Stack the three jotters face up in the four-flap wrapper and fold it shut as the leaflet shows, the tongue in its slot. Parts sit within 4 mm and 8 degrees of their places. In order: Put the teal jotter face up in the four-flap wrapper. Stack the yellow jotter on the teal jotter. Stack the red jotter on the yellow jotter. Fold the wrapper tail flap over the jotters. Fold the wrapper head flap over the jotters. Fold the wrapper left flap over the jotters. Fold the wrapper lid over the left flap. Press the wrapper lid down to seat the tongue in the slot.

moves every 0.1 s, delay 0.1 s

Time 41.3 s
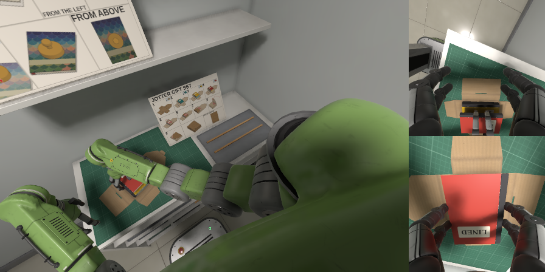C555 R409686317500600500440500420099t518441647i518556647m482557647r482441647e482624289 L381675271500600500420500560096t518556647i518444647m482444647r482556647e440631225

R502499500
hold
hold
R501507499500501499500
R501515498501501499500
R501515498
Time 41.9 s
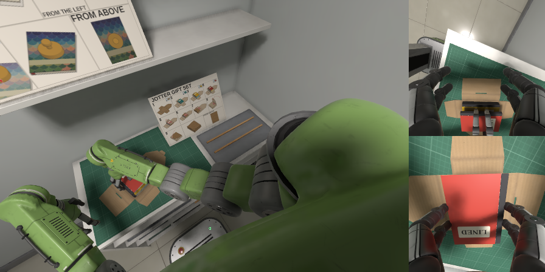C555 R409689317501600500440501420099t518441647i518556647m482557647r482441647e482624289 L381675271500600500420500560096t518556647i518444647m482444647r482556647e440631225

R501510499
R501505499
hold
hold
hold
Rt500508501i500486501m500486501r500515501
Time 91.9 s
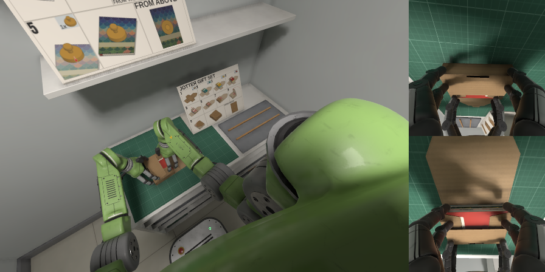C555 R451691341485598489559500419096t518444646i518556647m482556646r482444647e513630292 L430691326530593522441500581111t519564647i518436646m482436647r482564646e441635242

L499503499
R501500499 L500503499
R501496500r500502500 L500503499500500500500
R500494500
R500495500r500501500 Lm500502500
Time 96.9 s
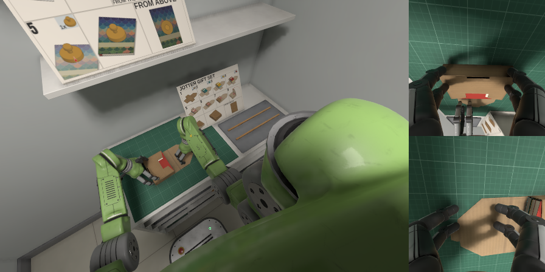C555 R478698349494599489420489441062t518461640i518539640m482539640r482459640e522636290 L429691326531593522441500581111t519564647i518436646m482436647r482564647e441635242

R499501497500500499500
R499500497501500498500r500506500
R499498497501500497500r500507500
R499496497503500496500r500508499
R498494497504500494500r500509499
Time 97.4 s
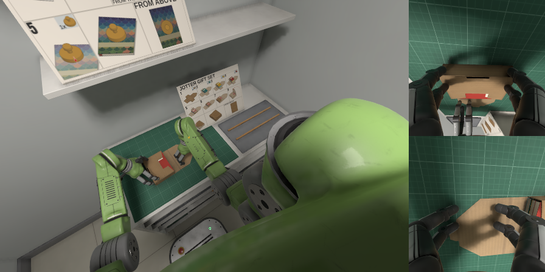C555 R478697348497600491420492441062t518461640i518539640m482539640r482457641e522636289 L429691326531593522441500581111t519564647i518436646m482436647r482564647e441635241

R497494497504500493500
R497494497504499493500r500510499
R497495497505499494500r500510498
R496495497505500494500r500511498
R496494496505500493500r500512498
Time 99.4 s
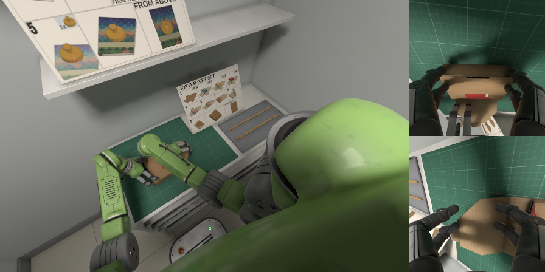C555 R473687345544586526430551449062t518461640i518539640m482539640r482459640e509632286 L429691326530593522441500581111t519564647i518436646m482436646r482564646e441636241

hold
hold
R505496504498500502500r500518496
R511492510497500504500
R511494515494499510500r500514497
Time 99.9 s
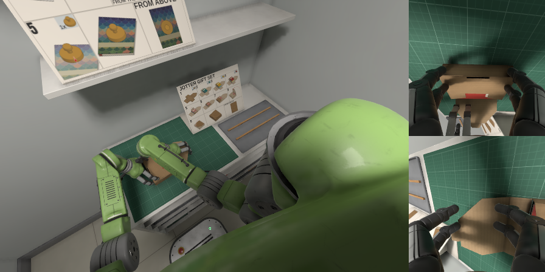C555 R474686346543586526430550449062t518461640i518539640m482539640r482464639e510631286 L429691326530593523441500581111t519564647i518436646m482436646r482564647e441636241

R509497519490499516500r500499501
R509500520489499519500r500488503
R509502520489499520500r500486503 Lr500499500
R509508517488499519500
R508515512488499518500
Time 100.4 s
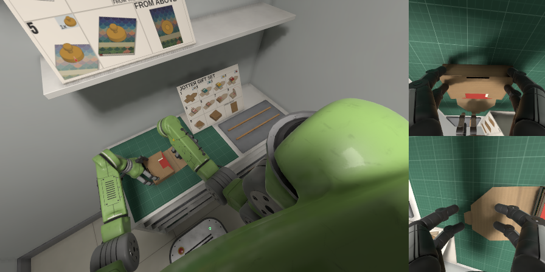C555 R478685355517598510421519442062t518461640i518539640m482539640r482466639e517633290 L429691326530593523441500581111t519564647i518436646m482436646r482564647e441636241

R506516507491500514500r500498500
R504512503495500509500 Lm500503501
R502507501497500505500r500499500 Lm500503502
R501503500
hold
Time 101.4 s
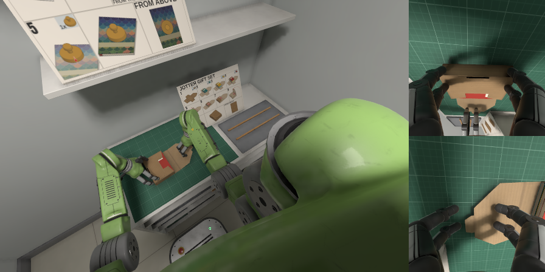C555 R481694359493600495420491441062t518461640i518539640m482539640r482461640e521635294 L429691326531593522441500581111t519564647i518436646m482436647r482564647e441635242

R499507499
R496504497
R493501494
R492499493
R492500494
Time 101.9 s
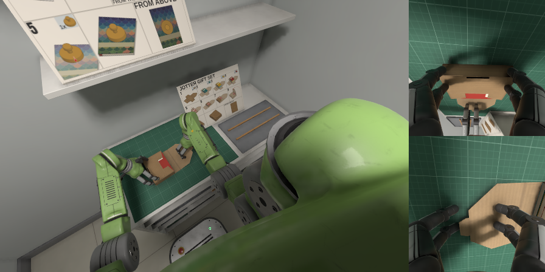C555 R478697357492599493420489441062t518461640i518539640m482539640r482461640e521636294 L429691326531593522441500581111t519564647i518436646m482436646r482564646e441635241

R495501496502500498500
R498502498504500496500 Lr500499501
R499503498505500494500
R499503498505500493500
R498502497504500494500
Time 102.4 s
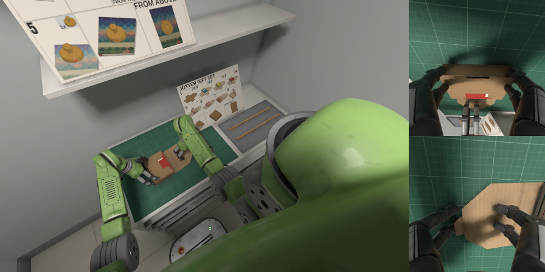C555 R476698356498600499420498440061t518461640i518539640m482538640r482461640e520636292 L429691326530593523441500581111t519564647i518436646m482436646r482564647e441636241

R497501497502500496500m500501500 Lm500503501
R496500496502500497500
R495499495503500497500 Lr500499500
R494499495r500502500
R494500495500500500500m500502501
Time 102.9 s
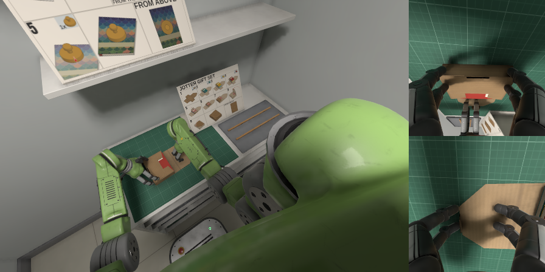C555 R475698354505600504420506441061t518461640i518538640m482538640r482460640e518636291 L429691326530593523441500581111t519564647i518436646m482436646r482564647e441636241

R495501496499500501500i500502500m500501500
R495501496498500502500
R497501497498500503500
R499501499498500504500r500503499
Ri500499500
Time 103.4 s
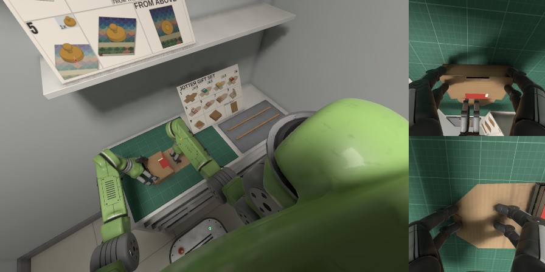C555 R472698353502600502420503441062t518461640i518540640m482539640r482460640e518636291 L429691326531593522441500581111t519564647i518436646m482436646r482564647e441635241

R502500500
R504498502501500497500
R505495504503500495500
R507493505
R509494506r500499501
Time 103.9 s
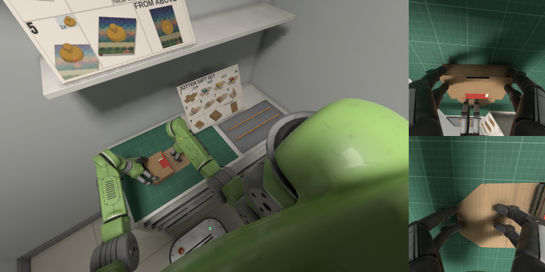C555 R474697354504600503420505441062t518461640i518539640m482539640r482463639e518636291 L430691326531593522441500581111t519564647i518436646m482436646r482564647e441635241

R509495506499500501500
R506496504
R503498502r500499500
R501499500
hold
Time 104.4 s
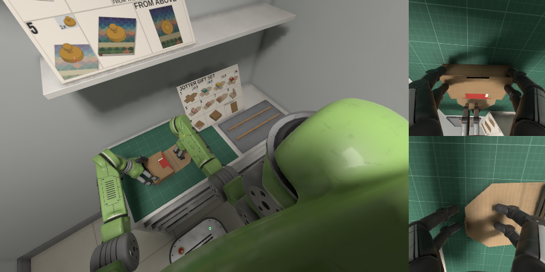C555 R477695356504600502420504441062t518461640i518539640m482539640r482461640e519636292 L429691326531593522441500581111t519564647i518436646m482436646r482564647e441635241

hold
R500500500500500501500
hold
R501503500496500505500
R501505499492500510500
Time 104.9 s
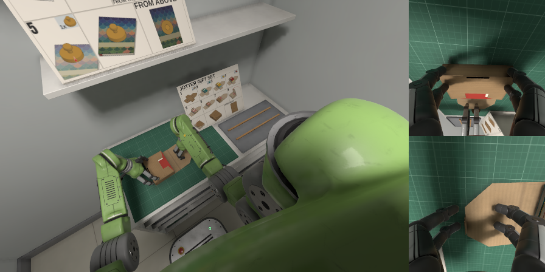C555 R477695356502600501420502441062t518461640i518539640m482539640r482461640e519636292 L430691326531593522441500581111t519564647i518436646m482436646r482564647e441635241

R500504499493500509500
R499502499496500506500
R496501497
R493500494
R492498493
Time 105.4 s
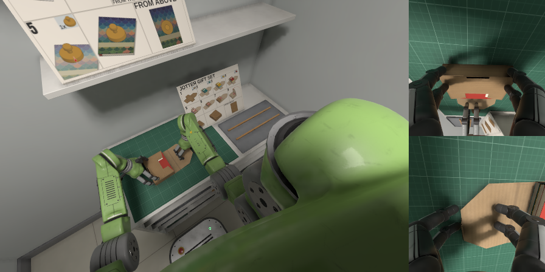C555 R476697355490599493420488441062t518461640i518539640m482539640r482461640e521636293 L429691326531593522441500581111t519564647i518436646m482436646r482564647e441635241

R493495493501500499500
R492492493502500498500 Lm500504502
R491489493503500496500
R488486491504500494500
R485482489505500494500
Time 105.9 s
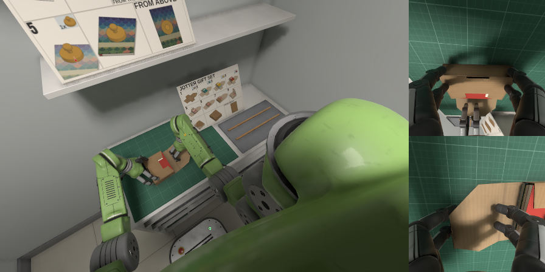C555 R471693352495600496420494441062t518461640i518539640m482539640r482461640e519636292 L429691326531593522441500581111t519564647i518436646m482436647r482564647e441635241

R483475487503500496500
R482470486
R481472484499498500500 Lm500504500
R480477483499496500500
R482482483500492499500 Lm500503500
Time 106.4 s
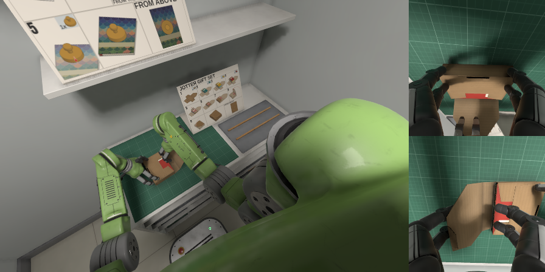C555 R462680345500600500421500439062t518461640i518539640m482539640r482461640e515632290 L430691326531593522441500581111t519564647i518436646m482436647r482564646e441635242

R485486484500487500500
R490490484499476500500r500501500 Lr500498501
R496492484499465500500
R500495487500459500500
R503497491500456500500
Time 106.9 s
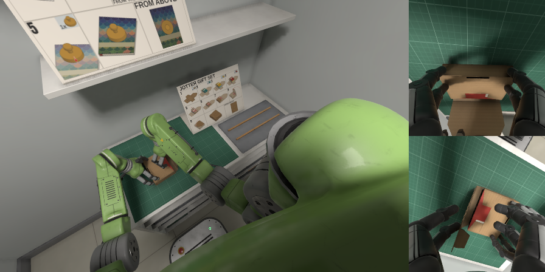C555 R456673336500600500454500411062t518461640i518539640m482539640r482460640e513628288 L430691326531593523441500581111t519564647i518436646m482436646r482564647e441636241

R505498495500454500500 L500502499
R504499498500453500500 L500501499
R501501499499455500500e502490499 Lm500503501e500501501
R498503499500459500500 L499500498
R495505498500469500500r500501500 L498500498r500498500
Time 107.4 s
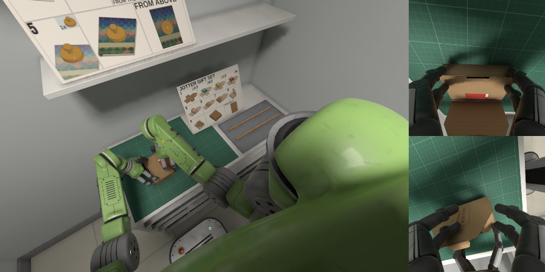C555 R457674334500600500537500407062t518461640i518539640m482539640r482461640e515625285 L429691326530593522441500581111t519564647i518436646m482436647r482564647e441636241

R493508496500481500500 L498500497m500503501
R490512492500491500500r500501500 L498499497
R487515489r500501500 L498499498m500502501
R488515490
R491513492 L499500499r500501500
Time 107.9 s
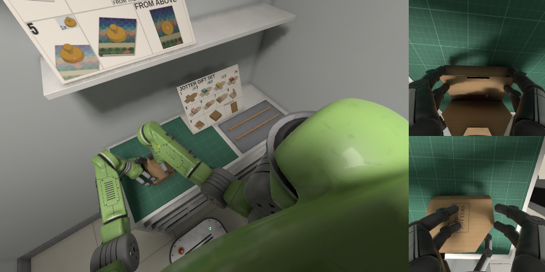C555 R452680331501600500560499420062t518461640i518539640m482539640r482461640e513625285 L429691325530593522441500581112t519564647i518436646m482437647r482563647e441636241

R494512494 Lm500501500
R496510496 L500500499
R497508497 Lr500501500
R498506497r500499500
R499504498 Lm500499500
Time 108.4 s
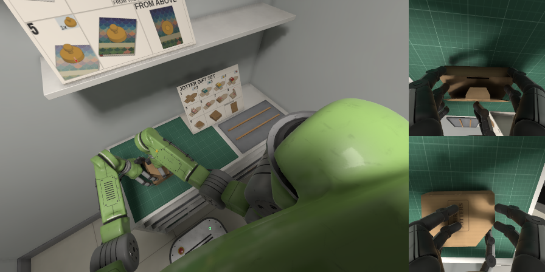C555 R449686329501600500559499420062t518461640i518539640m482539640r482462640e512628285 L428691325530593522441500581111t519564647i518436646m482437647r482564647e441636241

hold
hold
R501500499r500499500
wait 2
Rr500499500
Lm500499499
hold
L500500498
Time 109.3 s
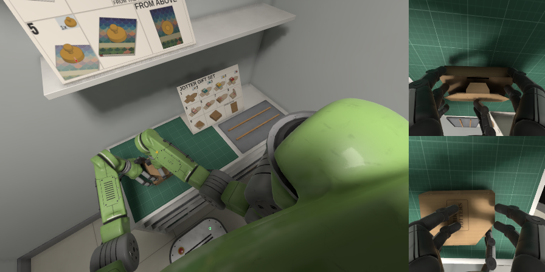C555 R449687328500600500559500419062t518461640i518539640m482539640r482461640e512628285 L428691325530593522441500581111t519564647i518436646m482437647r482564647e441636241

R500500499
R500501499
R500502499 L500500499
R500502499 Lm500500501
R499503499r500499501 Lr500499500
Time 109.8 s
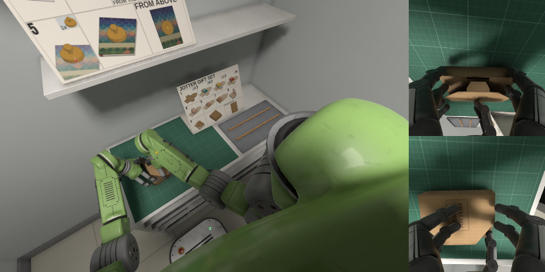C555 R448687328500600500559500420062t518461640i518539640m482539640r482461640e512628285 L428691325530593522441500581111t519564647i518436646m482436646r482565647e441636240

R499504498
R499503498
R500502499
R500501499
Rr500501500
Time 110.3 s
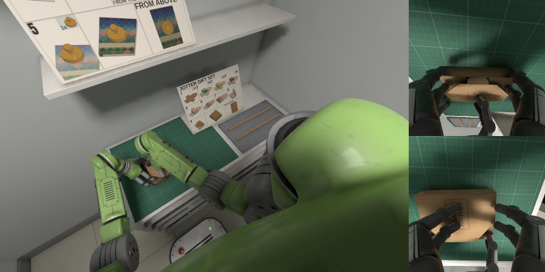C555 R448689328500600500559500419062t518461640i518539640m482539640r482460641e512629285 L428691325530593522441500581111t519564647i518436646m482436647r482564647e441636240

hold
hold
R501500499r500501499 L503500501m500500499
R501501499 L504500503
L505500504
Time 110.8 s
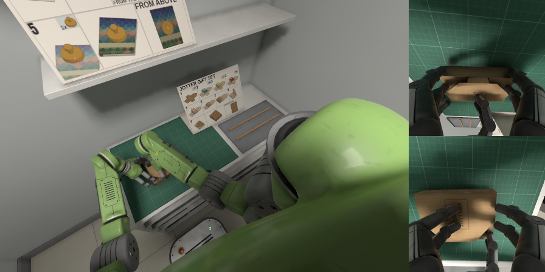C555 R448689328500600500559500419062t518461640i518539640m482539640r482461640e512629285 L429691325530593522441500581111t519564647i518436646m482436647r482564646e441636241

L504499503
L503499501
R500500499 L502499501
hold
R501500499
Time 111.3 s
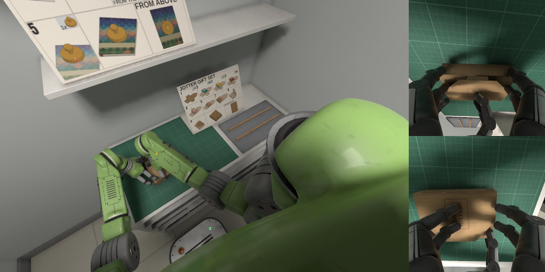C555 R448690328500600500559500419062t518461640i518539640m482539640r482461639e512629285 L430691326530593522441500581112t519564647i518436646m482436646r482564646e441636241

Rr500500501
Lt500501499
hold
hold
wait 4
R501500499 L502500500
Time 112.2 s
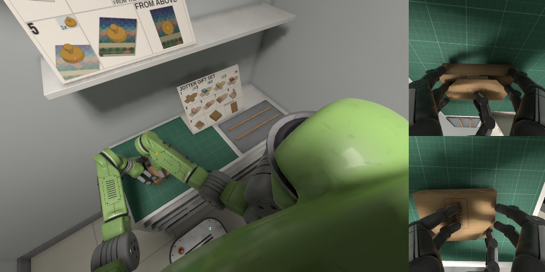C555 R448690328500600500559500419062t518461640i518539640m482539640r482461640e512629285 L430691326530593522441500581113t519564646i518436646m482436646r482564646e441636242

R501501499
R501502499
R501502499 Lt500499501i500501501
R500502499
R500504499r500499500
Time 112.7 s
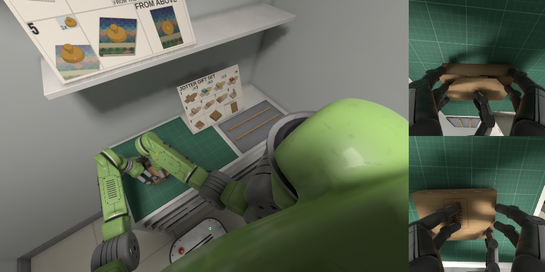C555 R448690328500600500559500419062t518461640i518539640m482539640r482461640e512629285 L430691327530593522441500581112t519564647i518436647m482436646r482564647e441636242

hold
R501504498 Li500501500
Lt499499500
R501502498
R501498498
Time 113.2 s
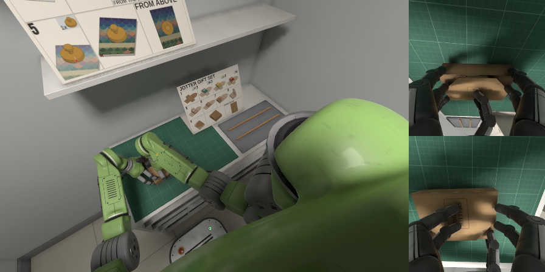C555 R447691328499600500559501419062t518461640i518539640m482539640r482462639e512630285 L430691327530593522441500581112t519564647i518436647m482436646r482564647e441636242

R501493498r500498502
R501491499
R501493500 Li500502500
R501496500r500501499
hold
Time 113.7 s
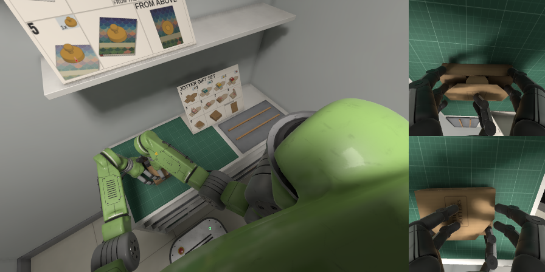C555 R448688327500600500559500419062t518461640i518539640m482539640r482460641e512629284 L430691327530593522441500581111t518564647i518436647m482436646r482564646e441636242

Li500501500m500500501
hold
hold
hold
hold
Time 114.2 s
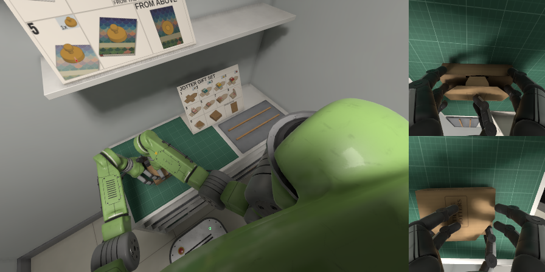C555 R448688327500600500559500419062t518461640i518539640m482539640r482461640e512629285 L430691327530593522441500581111t518564647i518437647m482436647r482564647e441636242

L501500499i500499500
L500500498
L499500498
Lm500499500
R500500499 Lt501500500
R500502499
